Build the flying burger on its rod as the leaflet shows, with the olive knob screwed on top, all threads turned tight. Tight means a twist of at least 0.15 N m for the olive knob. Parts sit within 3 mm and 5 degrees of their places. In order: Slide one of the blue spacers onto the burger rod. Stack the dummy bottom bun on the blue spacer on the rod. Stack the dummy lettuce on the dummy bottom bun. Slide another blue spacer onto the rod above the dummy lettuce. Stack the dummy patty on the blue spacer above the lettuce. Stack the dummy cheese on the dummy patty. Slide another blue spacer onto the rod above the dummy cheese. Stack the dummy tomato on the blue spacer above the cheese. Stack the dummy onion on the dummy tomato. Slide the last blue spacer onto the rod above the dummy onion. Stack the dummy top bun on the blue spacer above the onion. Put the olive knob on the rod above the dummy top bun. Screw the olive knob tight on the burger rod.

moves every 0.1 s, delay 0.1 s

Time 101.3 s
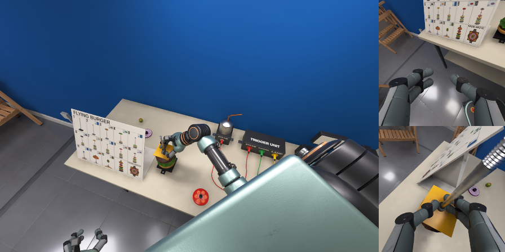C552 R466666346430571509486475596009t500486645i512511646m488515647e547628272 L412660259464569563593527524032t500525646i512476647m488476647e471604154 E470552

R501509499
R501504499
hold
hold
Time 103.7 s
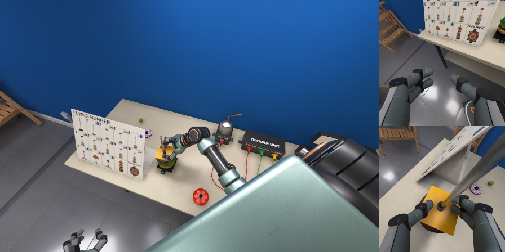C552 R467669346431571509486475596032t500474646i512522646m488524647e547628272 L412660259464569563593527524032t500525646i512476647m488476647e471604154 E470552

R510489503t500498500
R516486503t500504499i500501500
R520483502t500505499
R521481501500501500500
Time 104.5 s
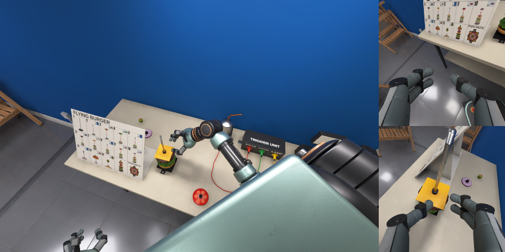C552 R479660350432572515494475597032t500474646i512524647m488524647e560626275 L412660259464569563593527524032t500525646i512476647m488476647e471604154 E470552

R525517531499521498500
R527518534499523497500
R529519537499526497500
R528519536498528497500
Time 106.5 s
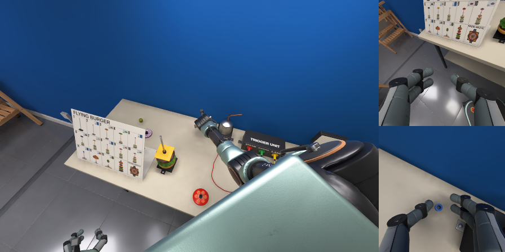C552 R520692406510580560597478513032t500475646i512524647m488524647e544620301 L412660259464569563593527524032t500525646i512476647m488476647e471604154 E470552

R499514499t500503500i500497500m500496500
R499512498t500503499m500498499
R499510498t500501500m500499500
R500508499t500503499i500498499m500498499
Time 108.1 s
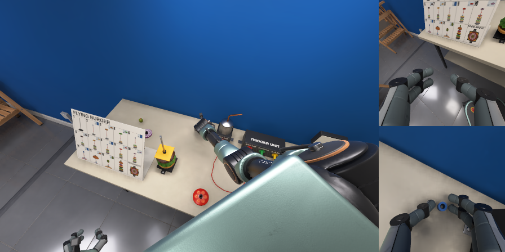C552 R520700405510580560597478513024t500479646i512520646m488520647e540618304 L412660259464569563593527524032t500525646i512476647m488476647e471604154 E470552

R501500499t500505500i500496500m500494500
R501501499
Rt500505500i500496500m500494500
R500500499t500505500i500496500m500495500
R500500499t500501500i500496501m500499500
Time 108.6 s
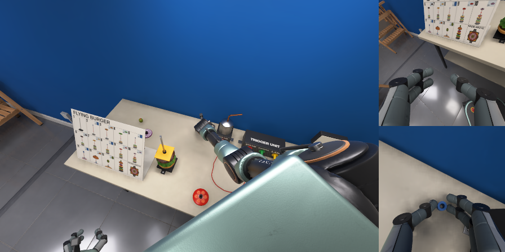C552 R520700405510580559597478513015t500483646i512517646m488515647e540618304 L412660259464569563593527524032t500525646i512476647m488476647e471604154 E470552

Rt500501499i500501500m500498499
Rt500504498i500499499m500495498
Rt500506498i500498499m500493498
Ri500497499m500494498
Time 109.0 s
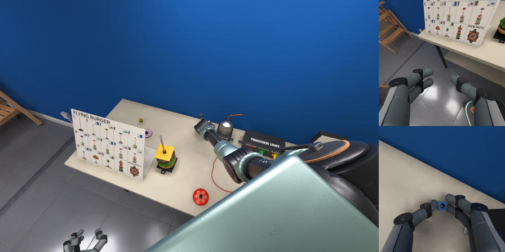C552 R520700405510580560597478513013t500484645i512515646m488514647e540617304 L412660259464569563593527524032t500525646i512476647m488476647e471604154 E470552

R500497499
R500492499m500493498
R500488500
R501486499500499500500
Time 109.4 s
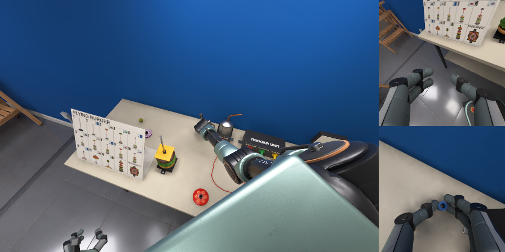C552 R520699405510580560597478513010t500486645i512512646m488514647e541618304 L412660259464569563593527524032t500525646i512476647m488476647e471604154 E470552

R500486497500496500500
R495483493500491501500
R490480488500487500500
R486474484500485500500
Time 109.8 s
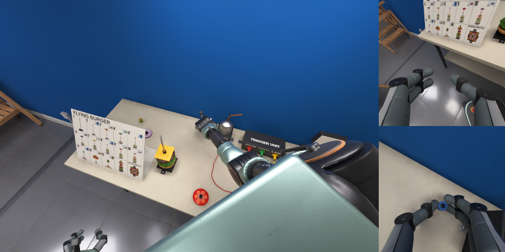C552 R519693404506580560596478520010t500486645i512512645m488514647e545620300 L412660259464569563593527524032t500525646i512476647m488476647e471604154 E470552

R483469481500483500500
R481467480500482500500
R480465479500482500500
R480465480500482500500
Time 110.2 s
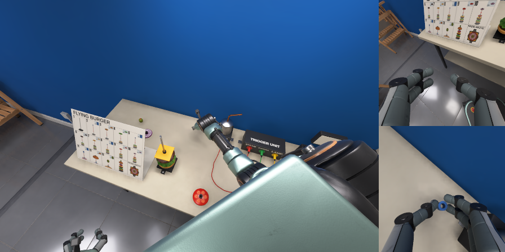C552 R510679396489580559586478546010t500486645i512512645m488514647e553624290 L412660259464569563593527524032t500525646i512476647m488476647e471604154 E470552

R481465480500482500500
R481466480500482501500
R481466480500482501500
R482468480500482500500
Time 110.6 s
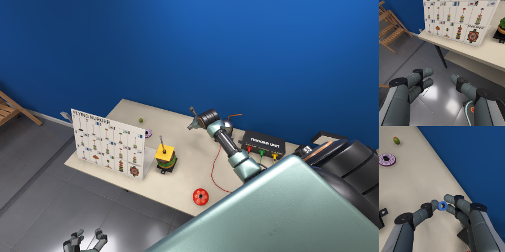C552 R503666388475580555573478565010t500486645i512512645m488514647e557625287 L412660259464569563593527524032t500525646i512476647m488476647e471604154 E470552

R482469480500482500500
R481469480499482500500
R480469479499482500500
R480471479500482500500
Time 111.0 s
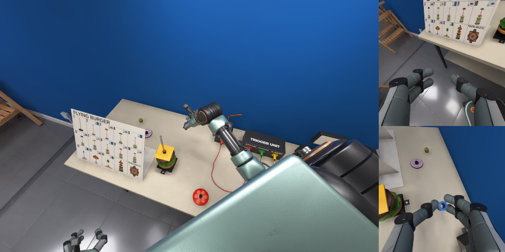C552 R493650378460580545550478584010t500486645i512512645m488514647e558624288 L412660259464569563593527524032t500525646i512476647m488476647e471604154 E470552

R480473478500482501500
R480474476500482501500
R478475475500482500500
R477477473499482500500
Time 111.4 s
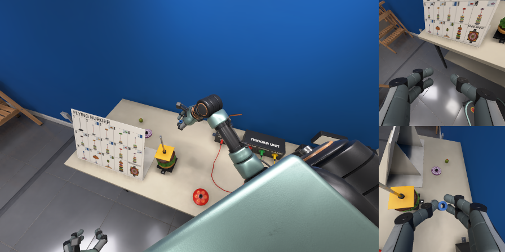C552 R485641369450580535529478593010t500486645i512512645m488514647e556624288 L412660259464569563593527524032t500525646i512476647m488476647e471604154 E470552

R476480472499482500500
R475483469500482500500
R474486468500482500500
R477490471500483500500
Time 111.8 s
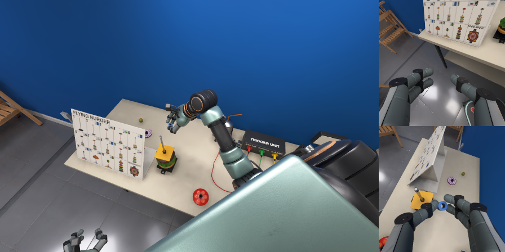C552 R475632356443580520503478597010t500486645i512512645m488514647e546625287 L412660259464569563593527524032t500525646i512476647m488476647e471604154 E470552

R481493475500485500500
R488496484499488500500
R495499493499492500500
R499500497
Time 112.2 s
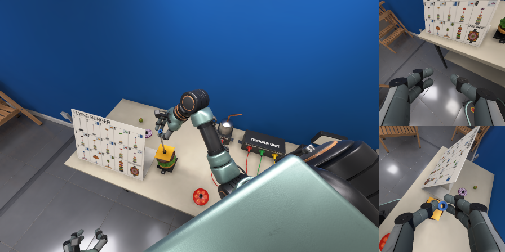C552 R467629346440580507481478596010t500486645i512512645m488514647e535625285 L412660259464569563593527524032t500525646i512476647m488476647e472604154 E470552

R500500499500499501500
hold
R501499499500500500500
hold
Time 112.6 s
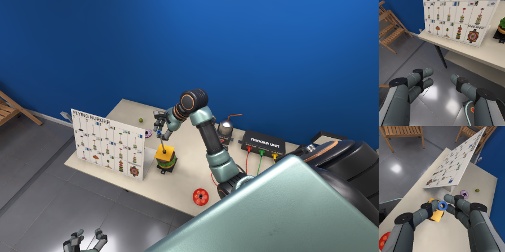C552 R466629345440580504478478595010t500486645i512512645m488514647e535625285 L412660259464569563593527524032t500525646i512476647m488476647e471604154 E470552

hold
R502502500
R503505500
R502506500
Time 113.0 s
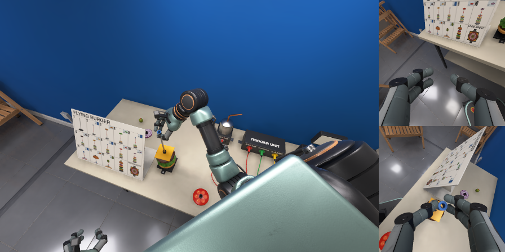C552 R466629346440580504478478595010t500486645i512512645m488514647e535625285 L412660259464569563593527524032t500525646i512476647m488476647e471604154 E470552

R501505499
R501504499
R500504499
hold
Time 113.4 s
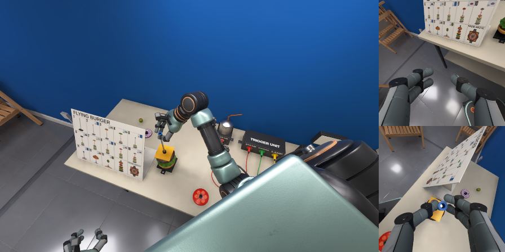C552 R466632346440580504478478595010t500486645i512512645m488514647e536625284 L412660259464569563593527524032t500525646i512476647m488476647e471604154 E470552

hold
hold
R501507499
R501514499
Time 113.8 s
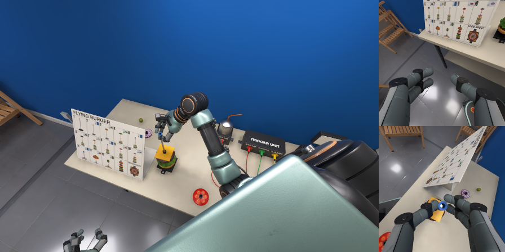C552 R466633346440580504478478595010t500486645i512512645m488514647e536625284 L412660259464569563593527524032t500525646i512476647m488476647e471604154 E470552

R501519498
R501522498t500504499m500492497
R500528499
R501535499
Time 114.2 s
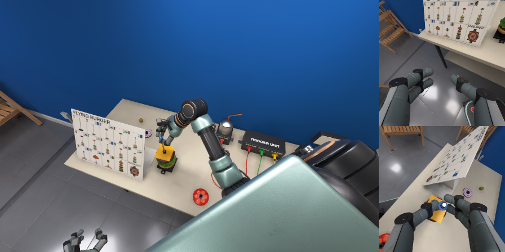C552 R466641345440580504478478595010t500486645i512512645m488514647e538626280 L412660259464569563593527524032t500525646i512476647m488476647e471604154 E470552

R501538499
R501539499
R501532499
R501523499
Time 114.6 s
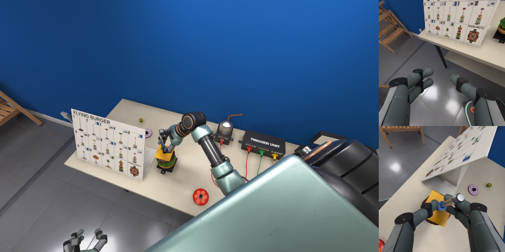C552 R466657346440580504478478595010t500485646i512512645m488514647e541627276 L412660259464569563593527524032t500525646i512476647m488476647e471604154 E470552

R501516499
R500510499
R500504499
hold
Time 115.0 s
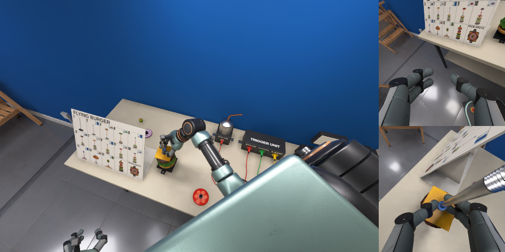C552 R466665346440580504478478595010t500485646i512512645m488514647e541627275 L412660259464569563593527524032t500525646i512476647m488476647e471604154 E470552

R501499499
hold
Rt500503499m500495498
Rt500501500m500498500
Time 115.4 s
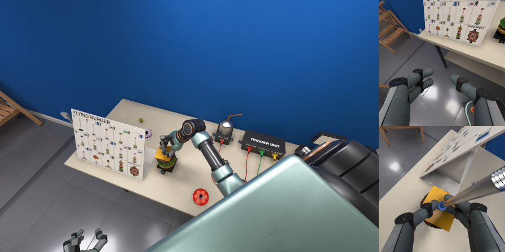C552 R466665346440580504478478595010t500485646i512512645m488514647e541627275 L412660259464569563593527524032t500525646i512476647m488476647e471604154 E470552

Rt500499500i500501500m500501500
Rt500498500i500503500m500502500
Rt500497499i500504500m500503499
Rt500496500i500505500m500504500
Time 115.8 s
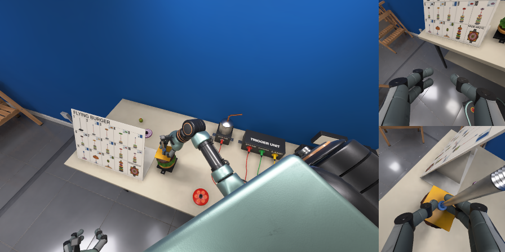C552 R466665345440580504478478595013t500484646i512513645m488515647e541627275 L412660259464569563593527524032t500525646i512476647m488476647e471604154 E470552

Rt500491500i500509501m500509500
Rt500493500m500507500
hold
hold
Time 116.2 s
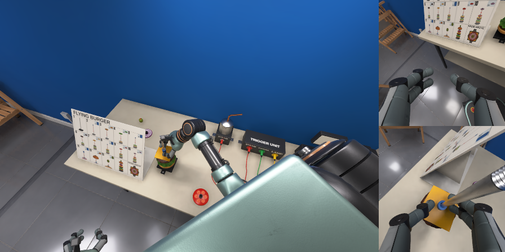C552 R466665345440580504478478595028t500476646i512521646m488522647e541627275 L412660259464569563593527524032t500525646i512476647m488476647e471604154 E470552

Ri500502500
hold
R500498499
R500498500
R501497501
R503495502
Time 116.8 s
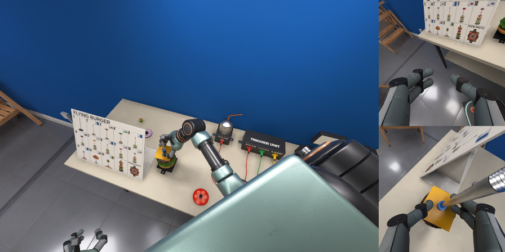C552 R466665346440580504478478595032t500475646i512524646m488524647e541627275 L412660259464569563593527524032t500525646i512476647m488476647e471604154 E470552

R506493502
R511490503
R516487504
R519483503
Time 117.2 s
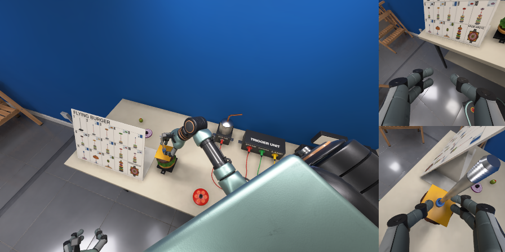C552 R469662347440580504478478595032t500475646i512524646m488524647e544627277 L412660259464569563593527524032t500525646i512476647m488476647e471604154 E470552

R521482501
R518488497
R514497492
R514506483500500501500
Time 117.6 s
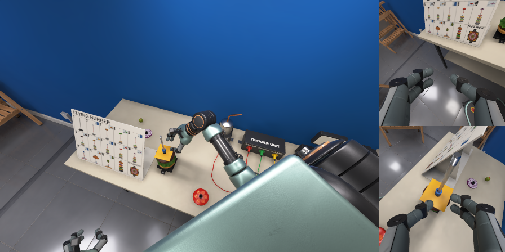C552 R477656347440580504478478595032t500475646i512524646m488524647e553627279 L412660259464569563593527524032t500525646i512476647m488476647e471604154 E470552

R518514475
R523520468500500502500
R527522465
R529523463501500502500
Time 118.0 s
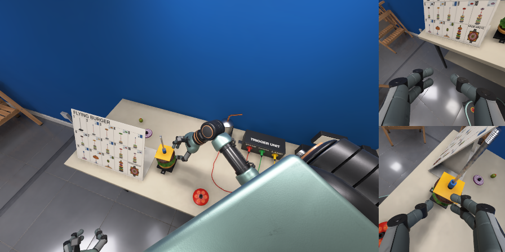C552 R485662338439579504478478595032t500475646i512524646m488524647e565626270 L412660259464569563593527524032t500525646i512476647m488476647e471604154 E470552

R528523464501499502500
R529523464500500503500
R528523465500500503500
R528525465500500503500
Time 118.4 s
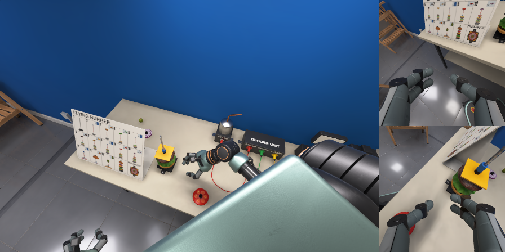C552 R497672322436577505479476595032t500475646i512524646m488524647e582620256 L412660259464568563593527524032t500525646i512476647m488476647e471604154 E470552

R526526465500500503500
R522526467500501504500
R518525471500501503500
R512521478500500502500
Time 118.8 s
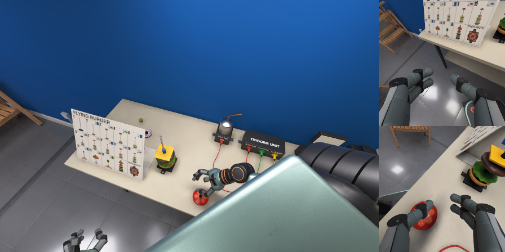C552 R508683308432573505481475595032t500475646i512524646m488524647e592611246 L412660259464568563593527524032t500525646i512476647m488476647e471604154 E470552

R507515485500500502500
R503508493
R501502498
hold
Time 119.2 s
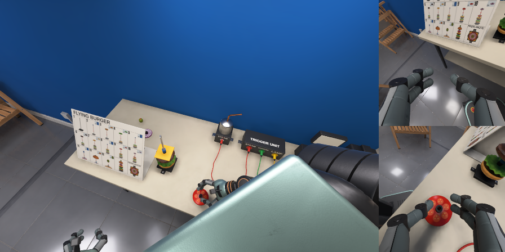C552 R512690301430571506482475595032t500475646i512524646m488524647e593609241 L412660259464568563593527524032t500525646i512476647m488476647e471604154 E470552

hold
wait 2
R499500501
R498500501
hold
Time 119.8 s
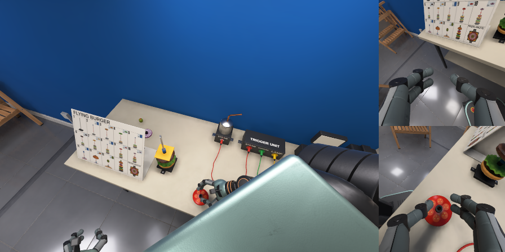C552 R512690301430571506482475595032t500475646i512524646m488524647e593609241 L412660259464568563593527524032t500525646i512476647m488476647e471604154 E470552

hold
hold
R499507500t500501500m500498500
R498513500t500505499i500497500m500496499
R497514500t500503500m500496500
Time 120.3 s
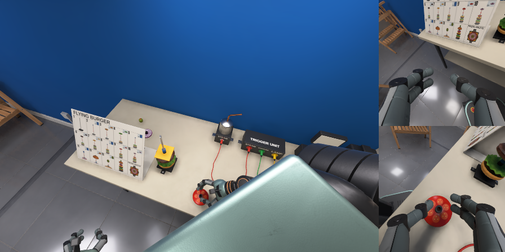C552 R512691301430571506482475595032t500475646i512524646m488524647e592610241 L412660259464568563593527524032t500525646i512476647m488476647e471604154 E470552

R498512500t500502500i500499500m500498500
R499511500t500505499i500496499m500496499
R500510500t500501500i500499500m500499500
Rt500504499i500497499m500496499
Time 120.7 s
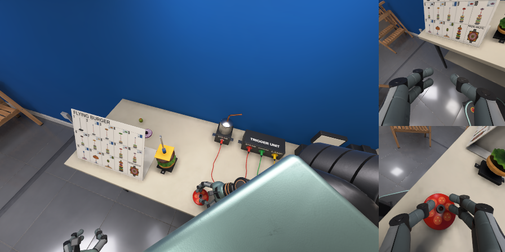C552 R511697301430571506482475595024t500479645i512521646m488520646e588612241 L412660259464568563593527524032t500525646i512476647m488476647e471604154 E470552

R500501500t500498501i500500501m500501501
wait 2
Rt500499500m500501500
hold
R500501500t500505500i500494500m500494500
R501502500
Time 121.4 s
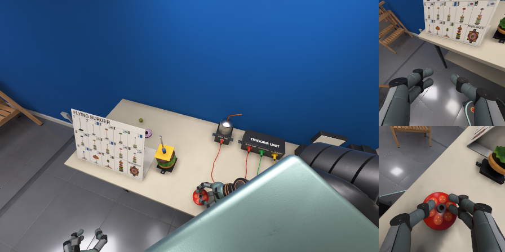C552 R511698301430571506482475595024t500479646i512520647m488520647e587613241 L412660259464568563593527524032t500525646i512476647m488476647e471604154 E470552

R501502499t500505500i500494500m500494500
R501503499i500498500m500498500
R500503500t500504499i500497499m500496499
Rt500505498i500496498m500495498
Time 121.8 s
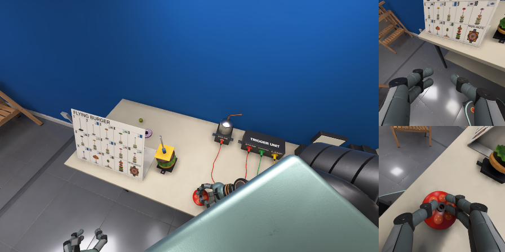C552 R511699301430571506482475595013t500485645i512514647m488515647e587613241 L412660259464568563593527524032t500525646i512476647m488476647e471604154 E470552

hold
Ri500497499m500494498
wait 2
R500501500
hold
R500497500
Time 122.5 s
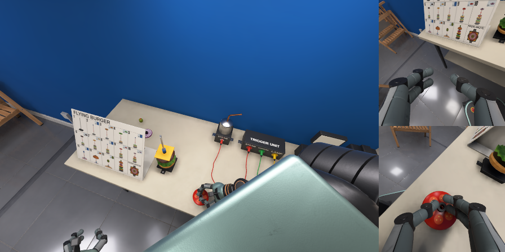C552 R511699301430571506482474595009t500486645i512510645m488515647e587613242 L412660259464568563593527524032t500525646i512476647m488476647e471604155 E470552

R500492500
R499484501t500503499
R498476502t500502500i500502501m500496499
R494467505500499500500
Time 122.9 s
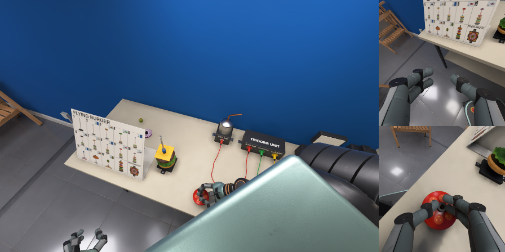C552 R511696301430571506482475595009t500486645i512510645m488514647e588612241 L412660259464568563593527524032t500525646i512476647m488476647e471604154 E470552

R488460509500498500500
R483456514i500499500
R479455518500499500500
R477456520500499501500
